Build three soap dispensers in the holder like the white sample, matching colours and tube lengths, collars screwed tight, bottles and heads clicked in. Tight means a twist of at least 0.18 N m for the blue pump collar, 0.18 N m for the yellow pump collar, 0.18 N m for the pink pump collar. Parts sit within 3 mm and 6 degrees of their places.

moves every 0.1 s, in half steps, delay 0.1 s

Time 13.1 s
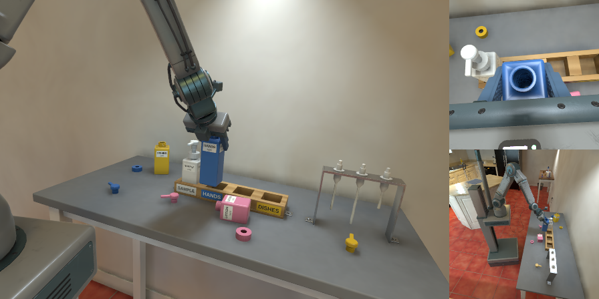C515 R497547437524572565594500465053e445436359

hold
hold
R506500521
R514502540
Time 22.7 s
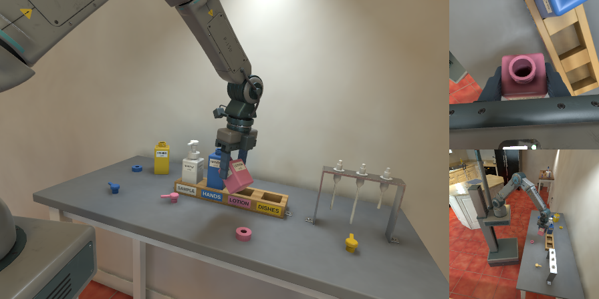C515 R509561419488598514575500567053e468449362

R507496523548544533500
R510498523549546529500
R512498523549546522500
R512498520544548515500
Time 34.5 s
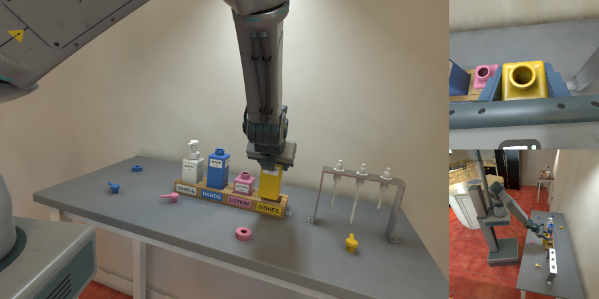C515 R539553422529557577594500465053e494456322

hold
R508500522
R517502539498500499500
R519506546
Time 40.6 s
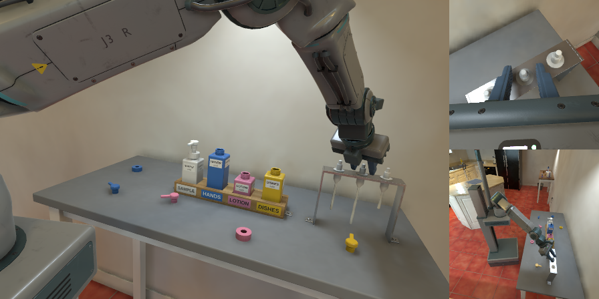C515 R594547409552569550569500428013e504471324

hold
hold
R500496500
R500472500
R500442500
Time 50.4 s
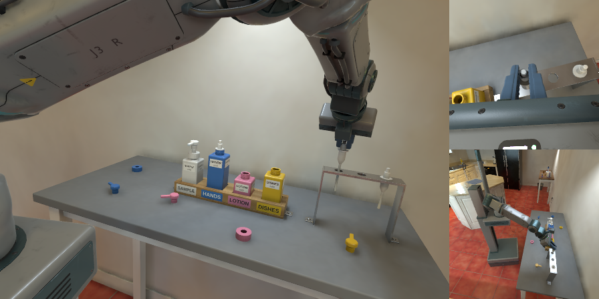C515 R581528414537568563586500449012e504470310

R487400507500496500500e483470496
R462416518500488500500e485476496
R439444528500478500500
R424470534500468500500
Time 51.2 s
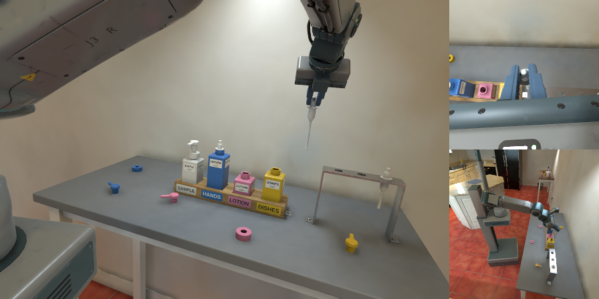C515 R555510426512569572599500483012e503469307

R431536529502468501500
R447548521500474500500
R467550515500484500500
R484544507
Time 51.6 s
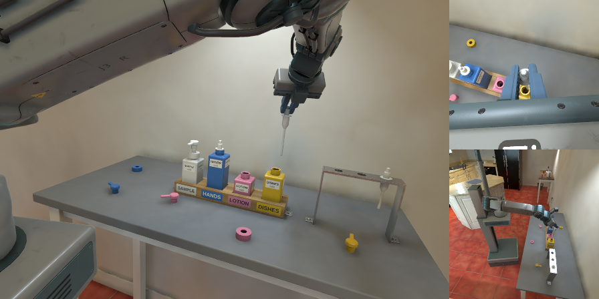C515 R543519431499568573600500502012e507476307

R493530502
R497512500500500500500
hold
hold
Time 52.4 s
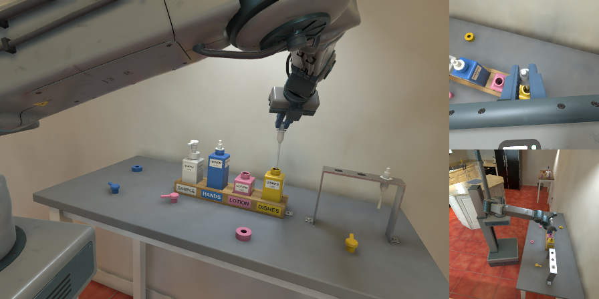C515 R543530431498568573600500503012e509480307

R498574499
R498574499
R500566500
R500552500
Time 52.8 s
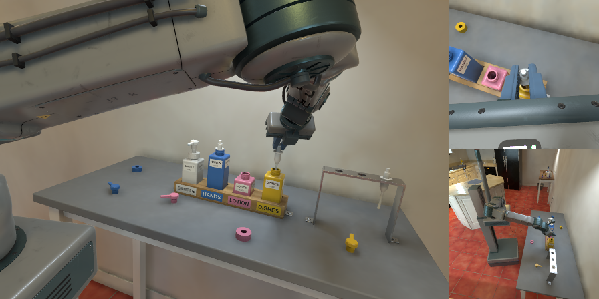C515 R542546431498568573600500503012e511487308

R500540500
R500532500
R500528500
R500524500
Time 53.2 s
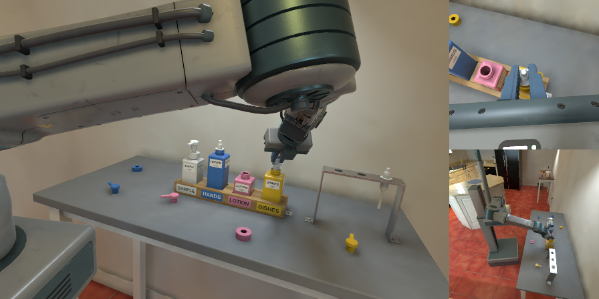C515 R542554431498569573600500503012e513492308

R498512499
hold
R500500500
hold
R500500500500500500522
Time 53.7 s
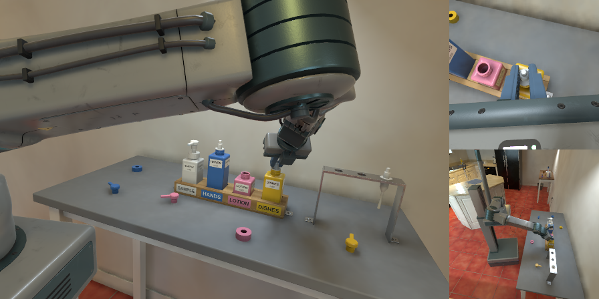C515 R542555431498569573600500503012e513492308

hold
hold
R500498500
R500492500
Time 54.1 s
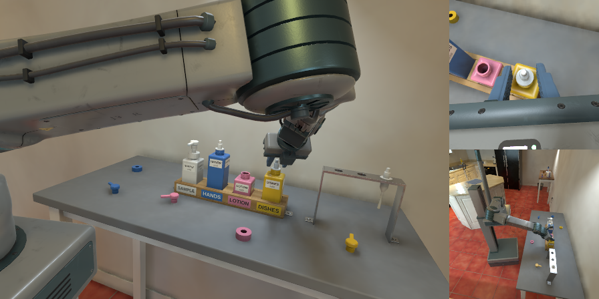C515 R542555431498569573600500503034e513492308

R500466500
R504436498500502500500
R530420488502510501500
R561422475503522500500e482450488
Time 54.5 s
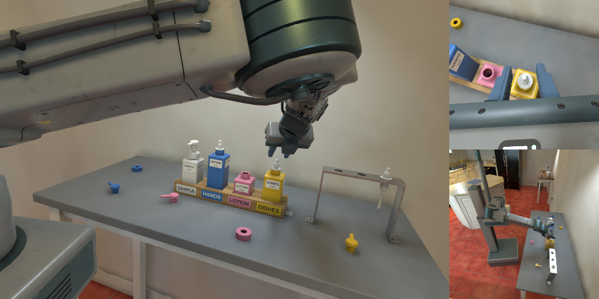C515 R545543430500568573600500500034e511487307

R593448462503536500500
R612474454503548500500
R624492448503552500500
R626496445504552498500
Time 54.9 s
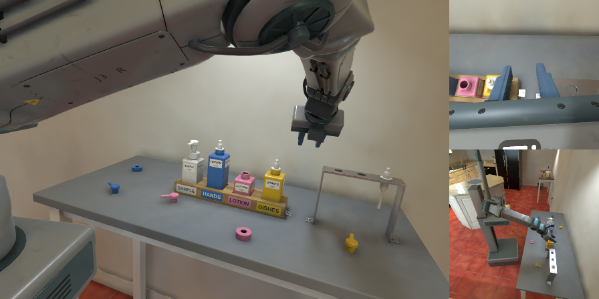C515 R568536420524567571595501468034e507477306

R625498444503554497500
R624498445503554497500
R613498450503548497500
R599502454501542498500
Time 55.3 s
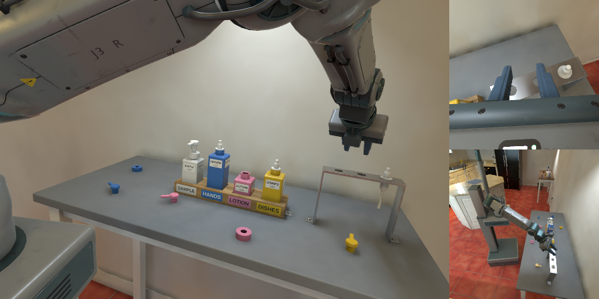C515 R594535408549564559576501435034e505473314

R574508465500532497500e495494550
R549516478500522497500
R524512489
hold
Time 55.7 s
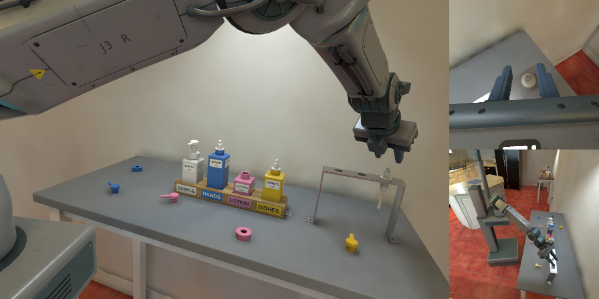C515 R606537403559563550564500423034e505473321

hold
hold
R499502502
hold
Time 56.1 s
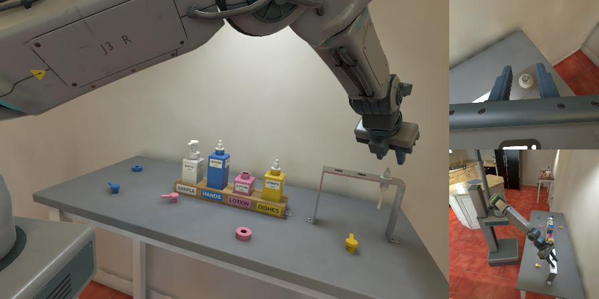C515 R606537403559563550564500423034e505473321

hold
R499502502
hold
hold
hold
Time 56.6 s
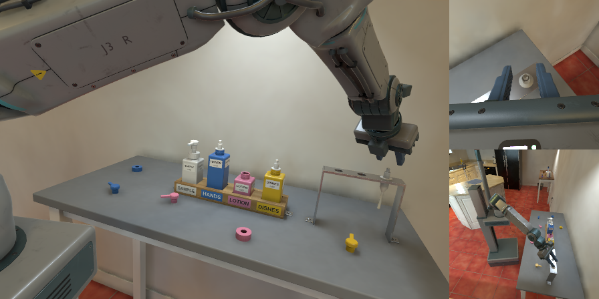C515 R606538403559563550564500423034e505473321

R503522500
R506544502
R506546505
R503534503500502500500
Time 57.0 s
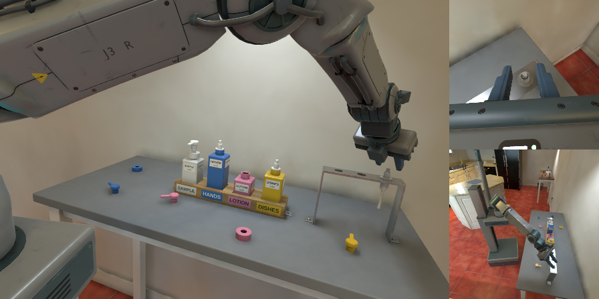C515 R606544404559563550564500423034e507477322

R500516500
hold
hold
R500500500
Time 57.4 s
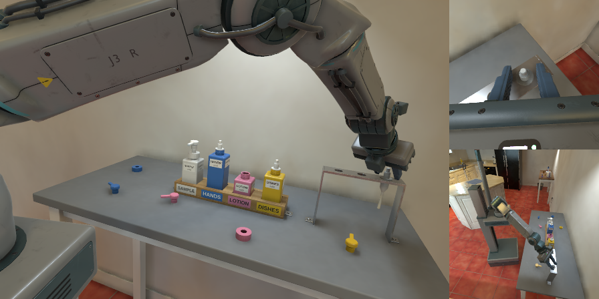C515 R607547404560563549564500423034e507477323

hold
hold
R500498500
R500496500
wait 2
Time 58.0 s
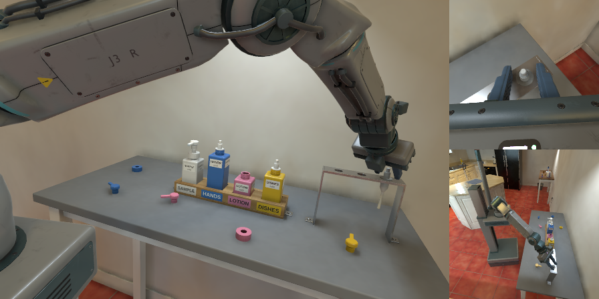C515 R607546404560563549564500423034e507477323

hold
R500500500500500500466
hold
hold
hold
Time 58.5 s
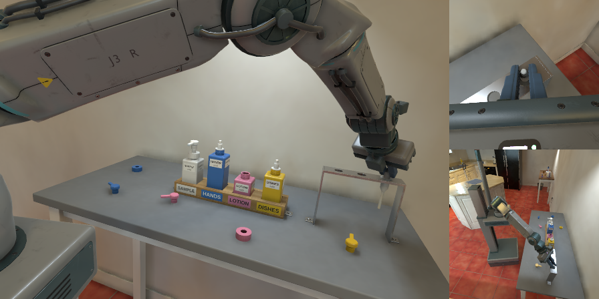C515 R607546404560563549564500423012e507478323

R500484500
R500452500
R500418500
R500394500
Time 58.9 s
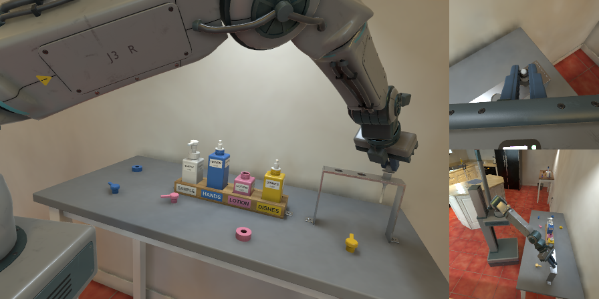C515 R607537404560563549564500423012e506474322

R497384500
R495378503
R467406515500494500500
R421460531500486500500e464442487
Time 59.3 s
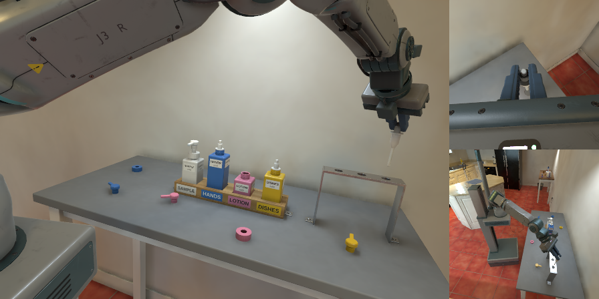C515 R604513405559563550565500424012e502466320

R391498543500480500500
R380514547500478500500
R380520547499478502500
R380520547499478502500
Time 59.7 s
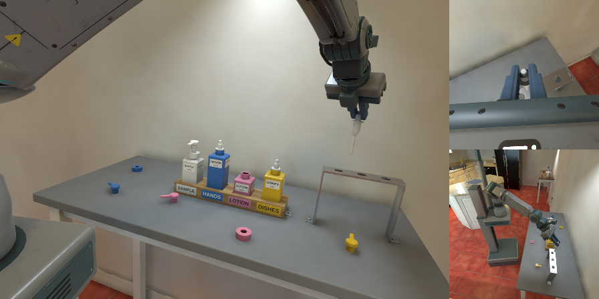C515 R579515415551563558576500435012e493454317

R379518549500480500500
R379518549500480500500
R381518548500478503500
R383520547500478503500
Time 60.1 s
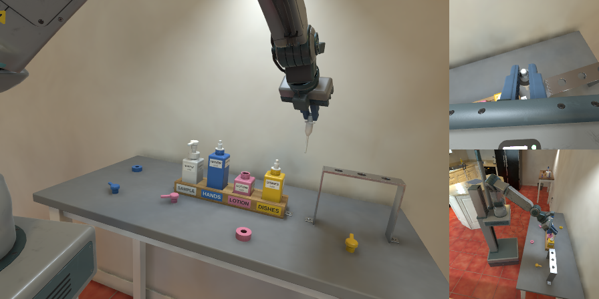C515 R553519425541564565585500447012e485446319

R384526545500478500500
R384536545500478500500
R399546539500480500500
R423558528500486500500
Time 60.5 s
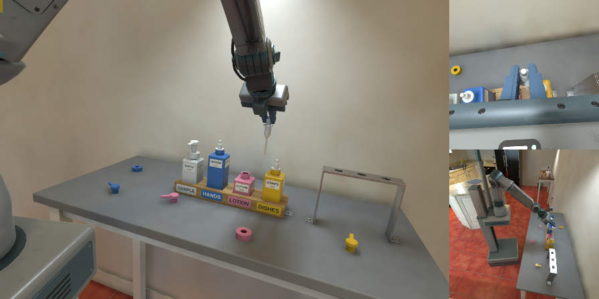C515 R529526435530563571592500461012e478441326

R449558518500490500500
R474550510e498508537
R493534502e504508521
R498516499e501504511
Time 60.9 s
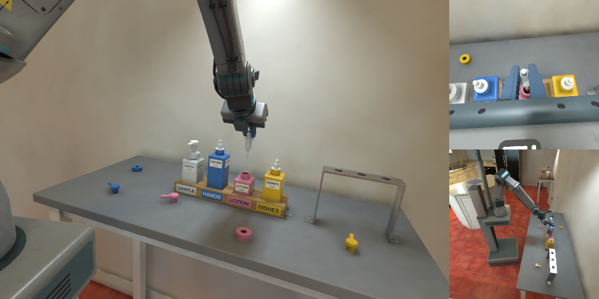C515 R522537437527563573594500465012e476442335

Re499500504
hold
hold
R503518505
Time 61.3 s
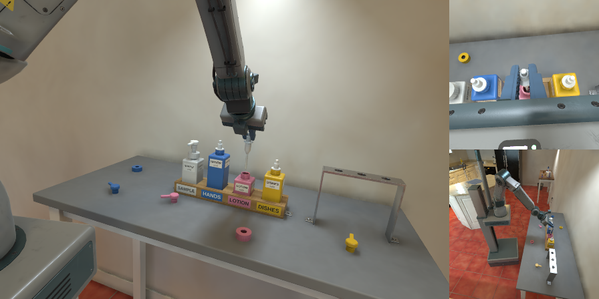C515 R522537437527563572594500465012e476442336

R505536509
R504556508
R500566503
R500564500
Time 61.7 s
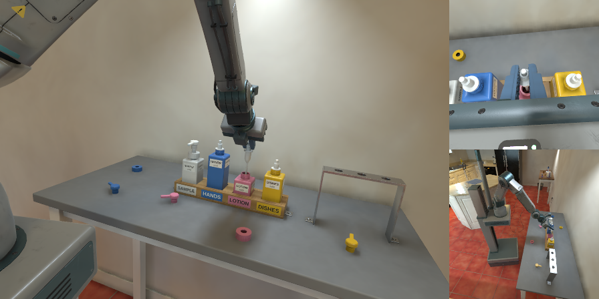C515 R522548439527563573594500465012e479446344

R501556498
R500544497
R498536499
R500530500
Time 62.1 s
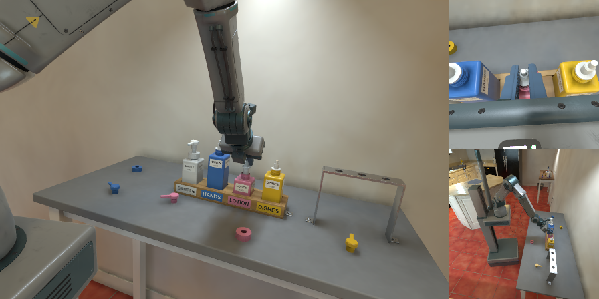C515 R522559439527563573594500465012e481451350

R500524500
R498514499
hold
R500502500499500502500
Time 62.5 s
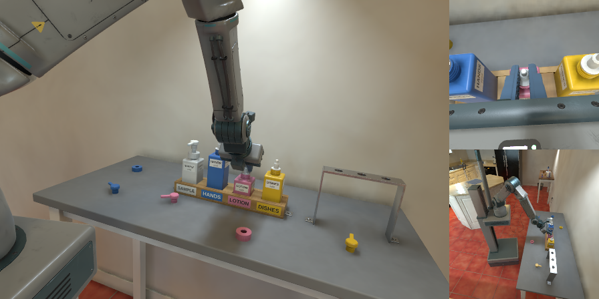C515 R522562439527563573594499465012e481453352

hold
hold
R500500500500500500540
R498496499500500500540
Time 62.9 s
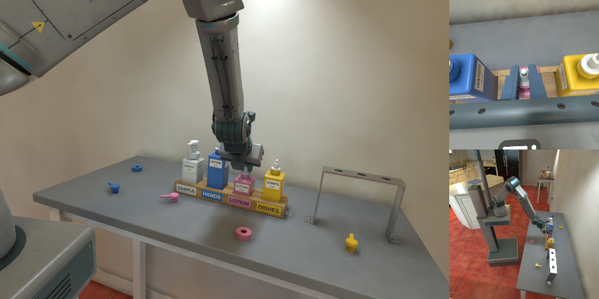C515 R522562439527563573594500465021e482453351

R494480488500500500537
R490464471
R487464449499502502500
R488480432496506502500e481466457
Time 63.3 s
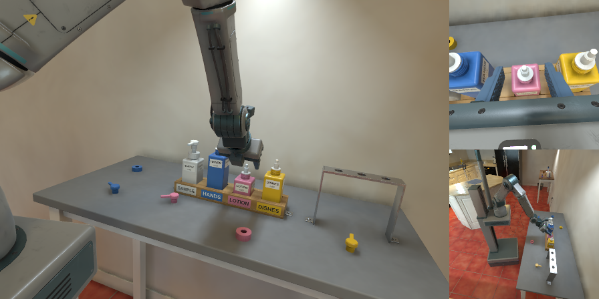C515 R520556432527564572594500465058e478447346

R492510421496508502500
R495536417496510502500
R498550416496512502500
R498552416495512503500
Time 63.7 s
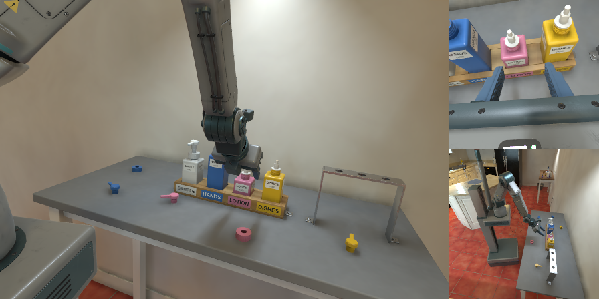C515 R519562415532566568591500458058e477445342

R498552416495512503500e518512494
R497550418495512503500e522516492
R497546428496512502500e523518493
R499542440496510502500
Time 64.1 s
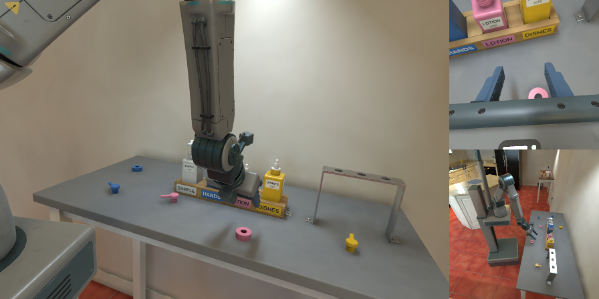C515 R519573397536569563586500450058e482448340

R500538459496506502500
R500530474497504500500
R500518487
hold
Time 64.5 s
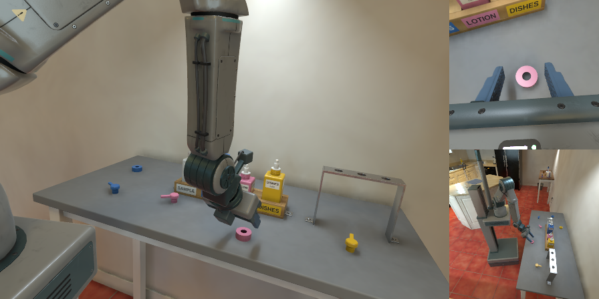C515 R519579391538570560585500447058e486452341

hold
hold
R502520504
R508540506
R508542506
